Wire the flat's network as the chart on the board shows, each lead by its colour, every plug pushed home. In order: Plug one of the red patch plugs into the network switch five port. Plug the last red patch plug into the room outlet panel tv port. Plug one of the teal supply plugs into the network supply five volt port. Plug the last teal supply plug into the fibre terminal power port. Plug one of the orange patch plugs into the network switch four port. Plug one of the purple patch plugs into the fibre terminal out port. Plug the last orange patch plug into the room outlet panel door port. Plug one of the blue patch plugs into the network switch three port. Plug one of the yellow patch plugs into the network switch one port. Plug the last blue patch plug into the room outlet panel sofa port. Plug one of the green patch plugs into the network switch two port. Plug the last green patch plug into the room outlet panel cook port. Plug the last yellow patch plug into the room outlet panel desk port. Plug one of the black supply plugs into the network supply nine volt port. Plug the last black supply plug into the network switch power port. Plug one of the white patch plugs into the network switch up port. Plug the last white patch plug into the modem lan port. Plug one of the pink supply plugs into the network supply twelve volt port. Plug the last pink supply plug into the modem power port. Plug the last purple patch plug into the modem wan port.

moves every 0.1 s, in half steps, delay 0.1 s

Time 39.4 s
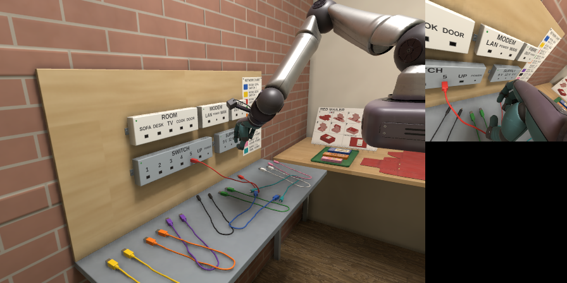C513 R521557469474595516482479596017t517525606i517569608m506544574r490540566l478539560e593450468

R543522552516456477500
R542522552516454477500
R542522552518456478500
R542520552517456479500e542492505
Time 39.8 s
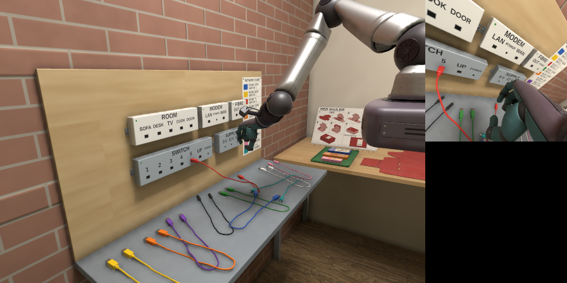C513 R528560477482597518457475587017t517525606i517569608m506544574r490540566l478539560e599447468

R542520552519456480500e544496506
R542522550519456480500e543502508
R542522550519456480500e541504507
R542522550520456481500e540506509
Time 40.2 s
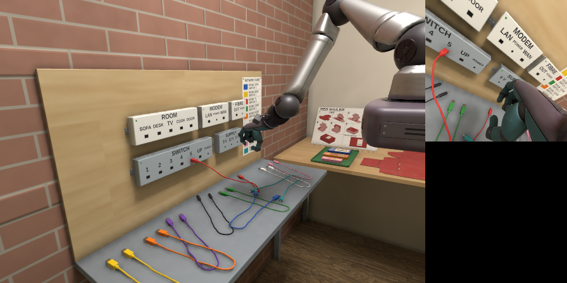C513 R534564485488596524435474571017t517525606i517569608m506544574r490540566l478539560e606446469

R542522550522456482500e542510510
R543524548522456482500e546514511
R541524549524456483500e543520512
R538526550524458483500e547526514
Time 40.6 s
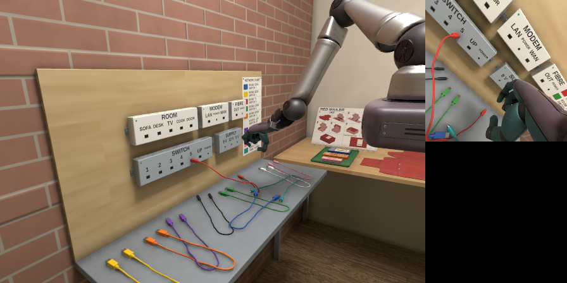C513 R540567494491594533418474550017t517525606i517569608m506544574r490540566l478539560e612448470

R533528550524456483500
R528530552526456484500
R523532554525456486500
R515534552527458486500
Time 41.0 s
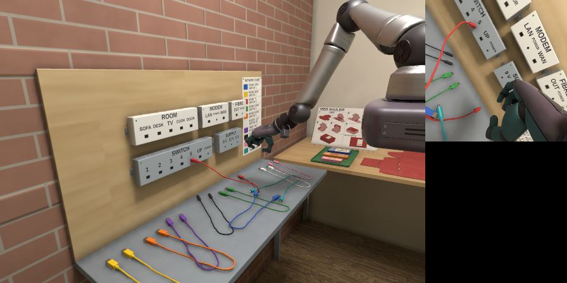C513 R545571501490591541407477530017t517525606i517569608m506544574r490540566l478539560e618452472

R508536551526458488500
R500538549526458488500
R492540547528456489500
R487540545528456489500
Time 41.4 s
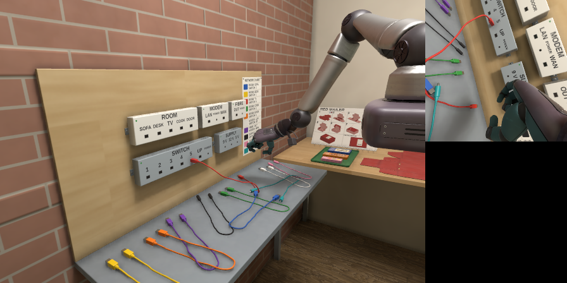C513 R546577511485584552402482501017t517525606i517569608m506544574r490540566l478539560e624462475

R480542541529456490500
R474542539529458490500e506572514
R468542538529458492500
R460546541529458492500
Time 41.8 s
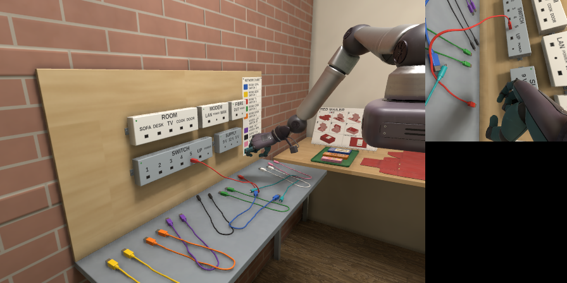C513 R542584518477577560403489476017t517525606i517569608m506544574r490540566l478539560e626473478

R450550542528460494500
R444552542523466494500
R443552539518474495500
R449544535511482496500
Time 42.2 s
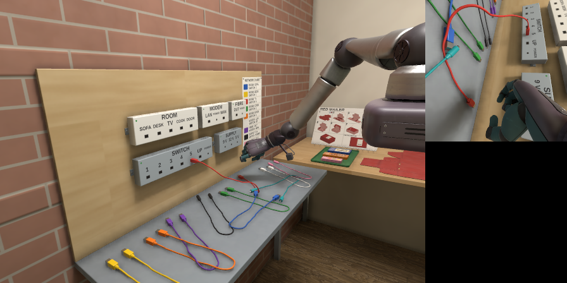C513 R534591525467569564410497456017t517525606i517569608m506544574r490540566l478539560e615482479

R459534529
R473520518
hold
R495502502502500501500
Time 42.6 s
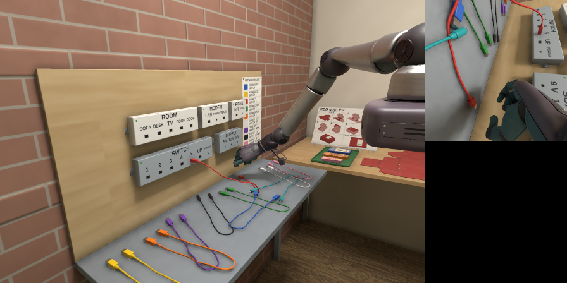C513 R528597530464567564413500451017t517525606i517569608m506544574r490540566l478539560e607487479

R498500499
hold
hold
hold
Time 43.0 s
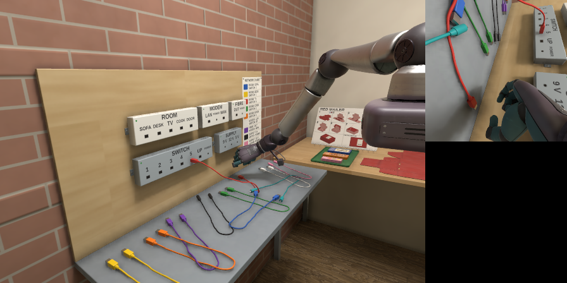C513 R527597530463567565413500451017t517525606i517569608m506544574r490540566l478539560e607488479

hold
hold
R500498496
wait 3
R502514496
R503530495500502500500
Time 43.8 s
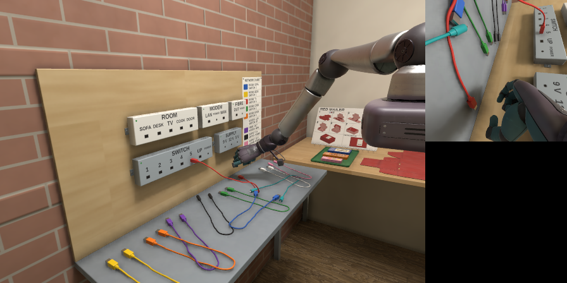C513 R527597530463567565413500451017t517525606i517569608m506544574r490540566l478539560e607488479

R504548491e501548498
R504556491e502556496
R506556492
R504550495
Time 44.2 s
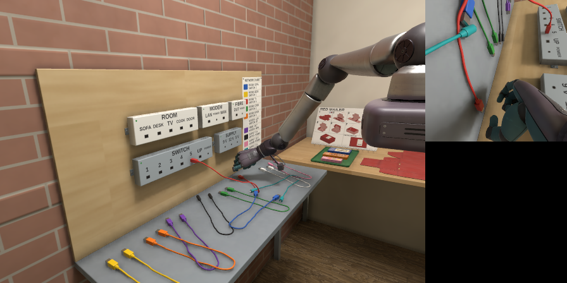C513 R528603529464567565413500451017t517525606i517569608m506544574r490540566l478539560e607493479

R503540495
R502532496
hold
hold
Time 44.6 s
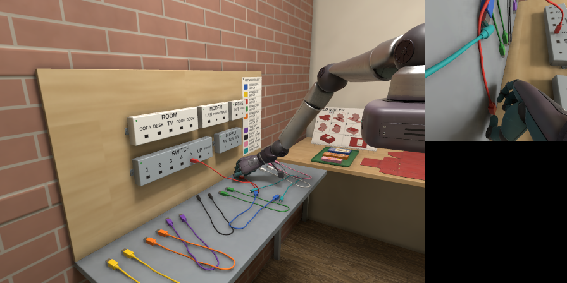C513 R528611529464567565412500452017t517525606i517569608m506544574r490540566l478539560e606501478

R501502498
hold
hold
hold
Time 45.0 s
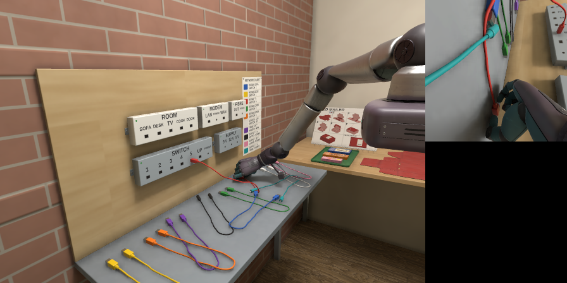C513 R528612529464567565412500452017t517525606i517569608m506544574r490540566l478539560e606501478

Rt501505500i501495500
hold
Ri500495500
Rt500502500i500495500
Ri501495500
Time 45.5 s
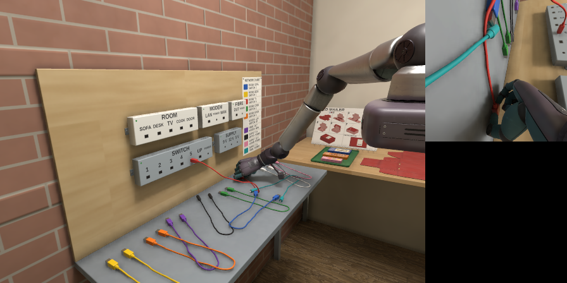C513 R528612529464567565412500452009t518529607i518564608m506544574r490540566l478539560e606501478

Rt500502500i501495500
Rt500503500i501495500
Rt500504500i500495500
Rt500504497i500495497m500500499r500500499
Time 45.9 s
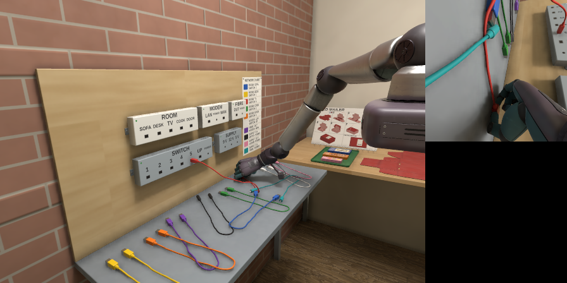C513 R528612529464567565412500452004t518532607i519558608m506544574r490540566l478539560e606501478

Rt502515491i503486490m500500497r500500497l501501498
Rt503523485i505479483
Rt503525483i506477481m500500497r500500497l501501497
Rt503527482i506475480m500500497r500500497
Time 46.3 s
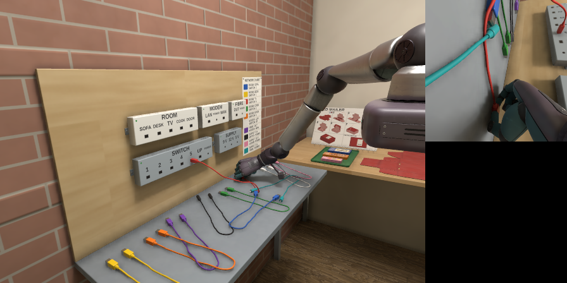C513 R528612529464567565412500452003t518533606i518558608m506544572r490541563l479540558e606501478

Ri506474480m500500497l500500498
Rm500500497r500500497l500500498
Ri506474479m500500497l500500498
hold
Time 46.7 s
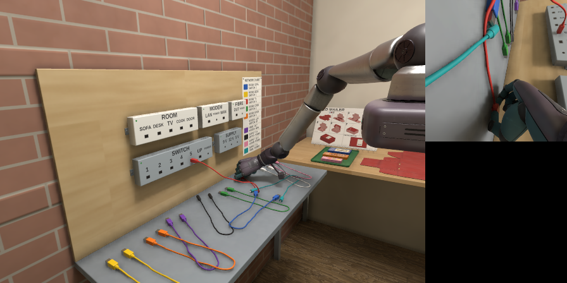C513 R528612529464567565412500452003t518533607i518559609m507544568r490540560l479540555e606501478

Rm500500497r500501497l500501498
hold
R499494497
R499476497m500501498r500501499l500501498
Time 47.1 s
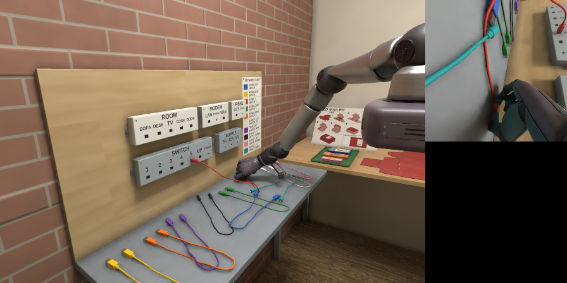C513 R528612529464567565412500452003t518534607i518559609m507544564r490541557l478541552e606501478

R497452492
R493424479502500501500
R484406456502498501500r500501499e538422510
R471402428502494501500
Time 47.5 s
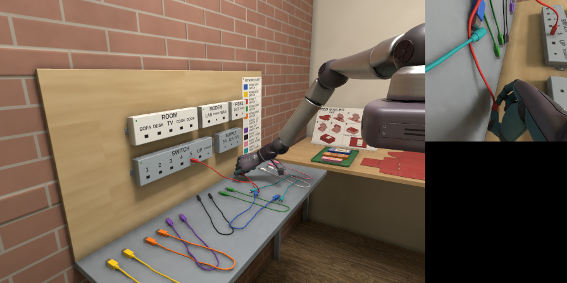C513 R527603526464567565412500452003t518534607i518559609m507545563r490542556l478542551e609493479

R461406403502492501500
R455412387502490501500
R452416380504488502500
R451416378504486502500
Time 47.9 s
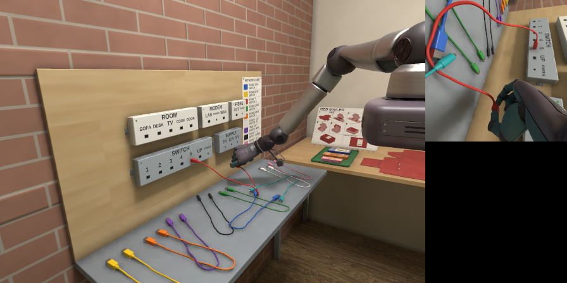C513 R520589511461566564415500448003t518534607i518559609m507545563r490543556l478542551e616483479

R451418378504486502500
R450420375504486502500
R452420376504486502500
R452422376504486502500
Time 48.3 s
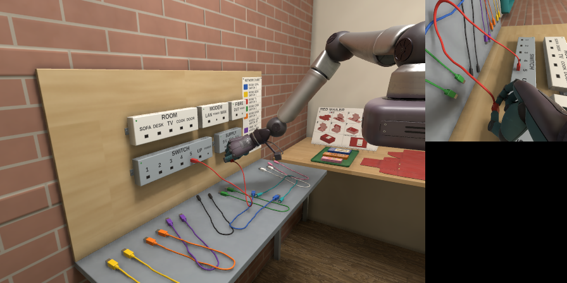C513 R512576492455564562419500442003t518534607i518559609m507545563r490543556l478542551e609470478

R453420379504488502500e434416467
R453420379501488503500e434418461
R453420379501488503500e435418455
R453420379503486504500e435420450
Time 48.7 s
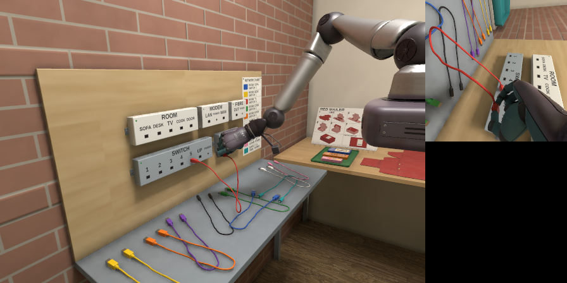C513 R504564474450563560423500436003t518534607i518559609m507545563r490543556l478542551e599456472

R453420379504486502500e435422446
R453420379504486502500
R449420381504486502500
R439420388503488504500
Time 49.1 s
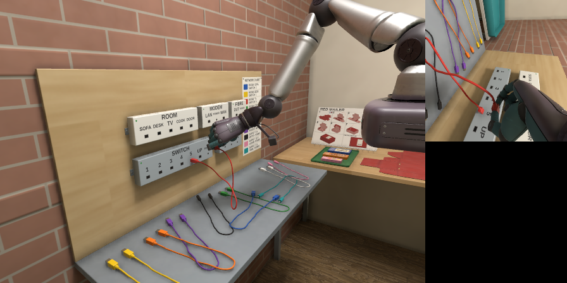C513 R496552455445561557428500431003t518534607i518559609m507545563r490543556l478542551e589444463

R428422402503488504500
R414434435501490503500
R405448471501492503500e463488471
R405464507e472512493
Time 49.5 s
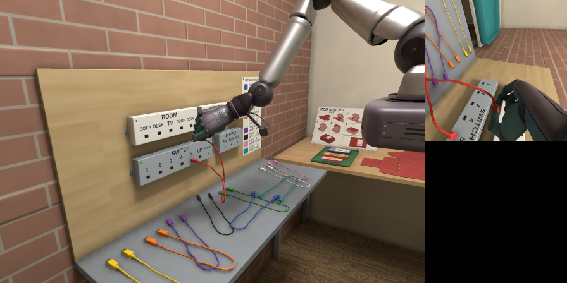C513 R483541443441560555432500427003t518534607i518559609m507545563r490543556l478542551e581436454

R417478528500496500500
R433488536
R449494535
R468496524i506473478
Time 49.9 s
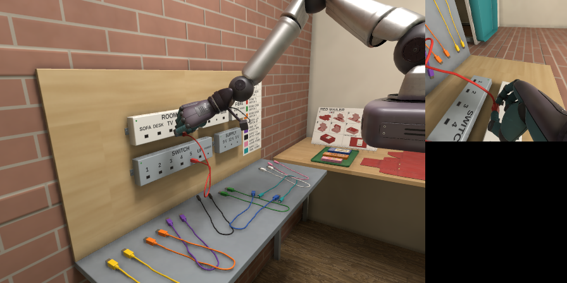C513 R471539447441560554433501426003t518534607i518559609m507545563r490543556l478542551e578440455

R484498514
hold
hold
hold
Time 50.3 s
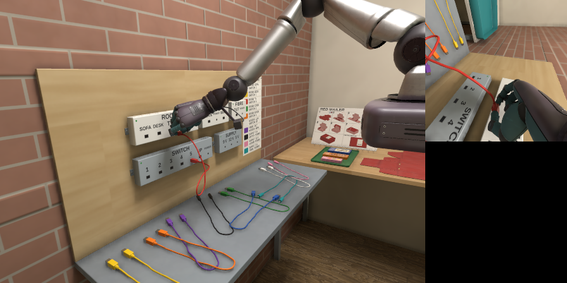C513 R469539449441560554433500426003t518534607i519559609m507545563r490543556l478542551e577442456

hold
hold
hold
R504498500
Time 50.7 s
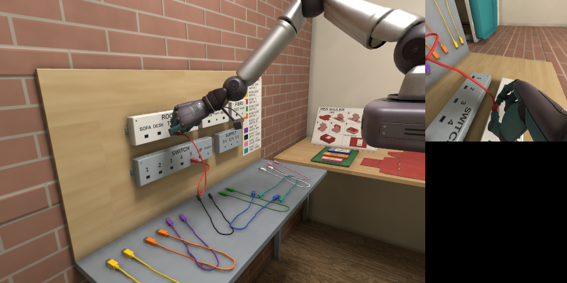C513 R469539449440560554433500426003t518534607i519559609m507545563r490543556l478542551e577442456

hold
hold
R498496508499500506500
R494494517500500509500
R491494518500500509500
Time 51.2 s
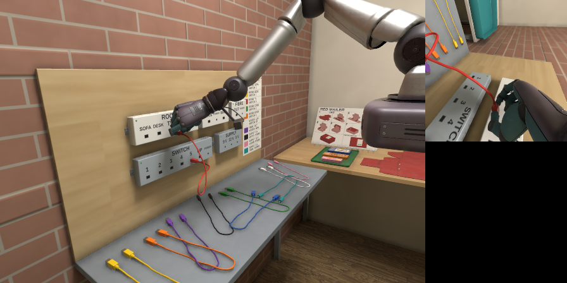C513 R468538450439559554433499426003t518534607i519559609m507545563r490543556l478542551e578443457

R492496516
R494498508502500501500
R494498504504500495500
R492500498506500492500
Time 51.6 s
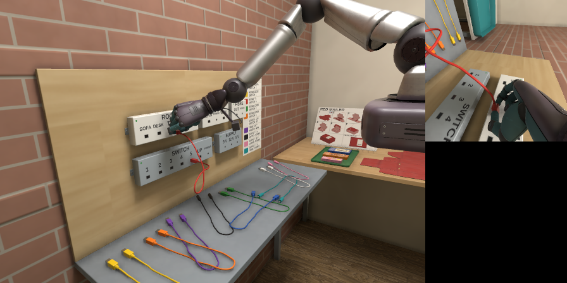C513 R467538452438557554433499425003t518534607i519559609m507545563r490543556l478542551e578444458

R490502497505496489500t502525483i506473477
R492502498500490487500
R498498504491482487500
R504492506486480488500
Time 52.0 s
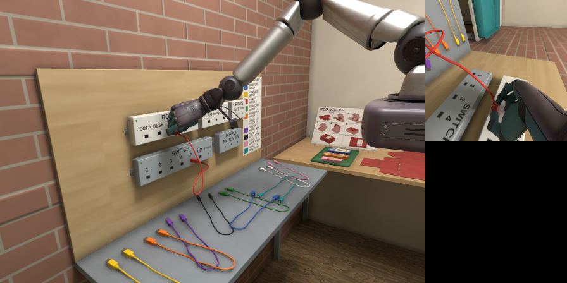C513 R466539452440561552436503423003t519533607i518559609m507545563r490543556l478542551e578445458

R505490512484482492500
R504490511487488496500
hold
R502494505
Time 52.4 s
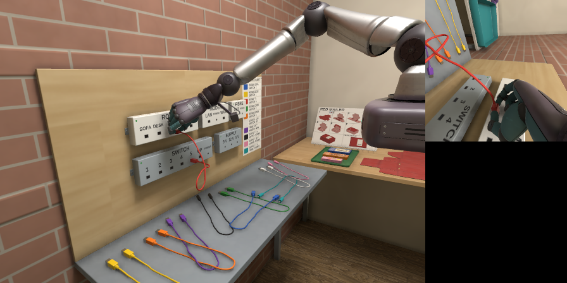C513 R467538452439567542443500418003t519534607i519559608m507545563r490543556l478542551e586455468

hold
hold
hold
hold
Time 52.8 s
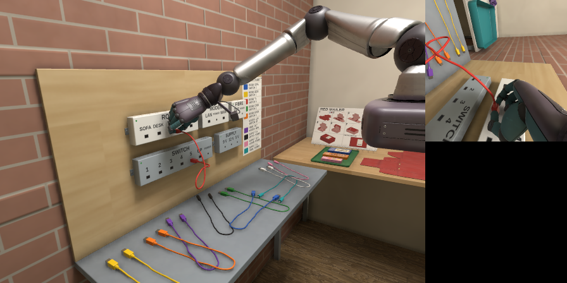C513 R467538452439567542443499418003t519534607i519559608m507545563r490543556l478542551e587456469

hold
hold
hold
hold
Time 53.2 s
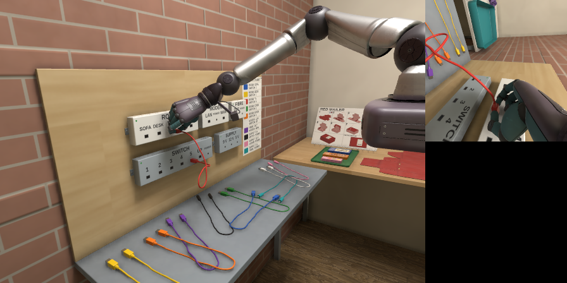C513 R467538452439567542443499418003t519534607i519559608m507545563r490543556l478542551e587456469

hold
hold
hold
R499496506500502500500
R496496509499502497500
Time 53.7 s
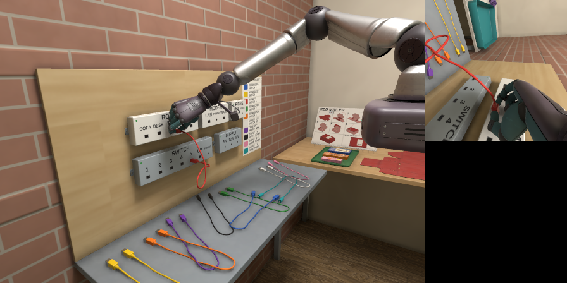C513 R467538452439567542443499418003t519534607i519559608m507545563r490543556l478542551e587456469

R492496512
R491496513
hold
hold
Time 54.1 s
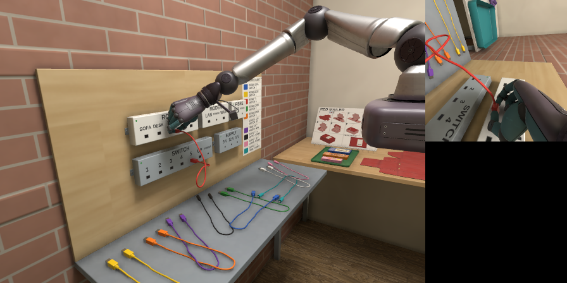C513 R466538453440568542443500418003t519534607i519559608m507545563r490543556l478542551e587456468

hold
R499496506t500520488i504478484
R501498503t500507497i501491496
R504498502t500499500i500501500
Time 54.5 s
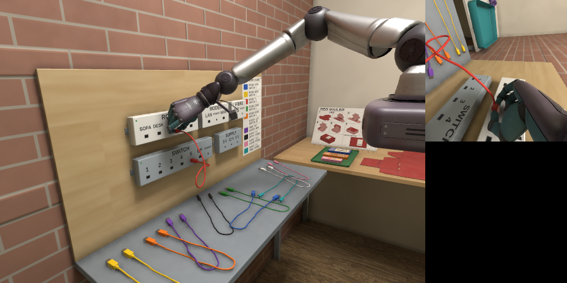C513 R466538453440568542443500418003t518533607i519559608m507545563r490543556l478542551e586456468

R504498500t500497500i500503500
R505498498t500494501i500505500
R510498494501504503500t499492501i499509499m500499505r500500503l500498504
R515500487t499496499i498507499m500498507r500499504l500499503
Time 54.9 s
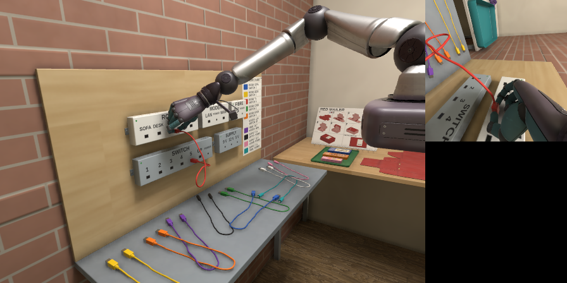C513 R466538454440568542442499418010t518529607i519563608m507545563r490543556l478542551e587455468

R522500482502506501500i499503500m500498507r500498507l501498506
R526500479502506501500t500501499m500500506r500499504l501500503
R528500480502506501500t500501500i500499500r500501503l500500503
R520500486m500501503r500500502l500500502
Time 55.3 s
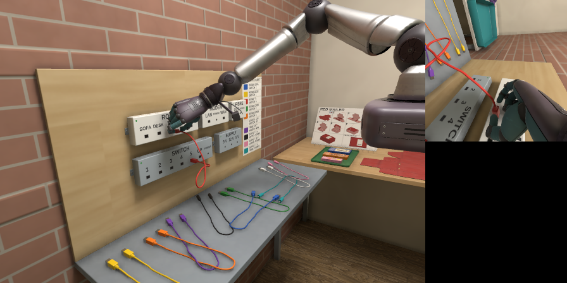C513 R469538451441567544440499420014t518526606i517568608m507543572r490541563l479540556e585449465

hold
hold
Rr500499501l501500501
Rr500499501
